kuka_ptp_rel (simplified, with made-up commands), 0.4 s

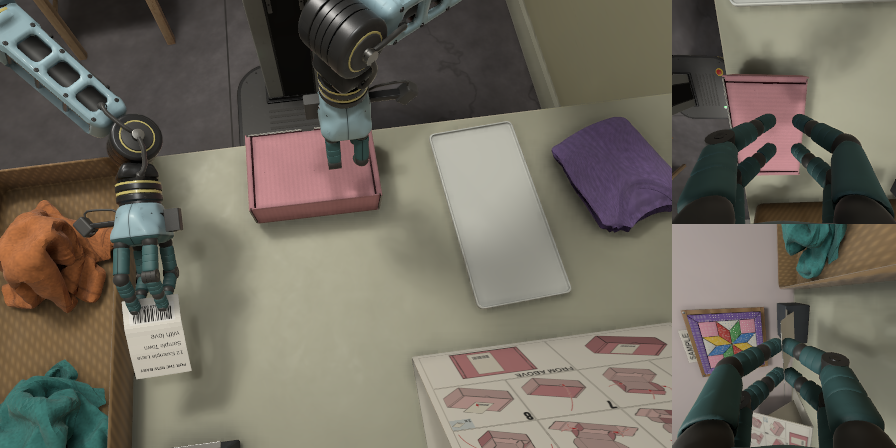R joints 88 35 -122 81 -7 -44 -59, 724 -211 915, 96 1 -28, -28 0 -96, 0, tips 18 -8 131, 19 5 130, -19 6 130, -19 -6 131. L joints 82 22 -79 79 80 -95 -124, 537 79 938, 4 0 -100, 100 1 3, 16, tips 18 16 131, 19 -16 131, -19 -16 131, -19 16 131. Torso joints 674. Base. Camera 848 43 1507, -33 2 -94, 12 99 -2

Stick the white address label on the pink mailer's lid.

R: PTP_REL {A1 -0.24, A2 0.34, A3 0.53, A4 16.13, A5 1.42, A6 -15.80, A7 -2.80}
R: SET_middle({middle_x 0.0, middle_y 0.9, middle_z 1.3})
L: PTP_REL {A1 -2.59, A2 2.53, A3 -0.94, A4 0.57, A5 -1.49, A6 2.48, A7 -2.75}
L: GRIP(15.9)
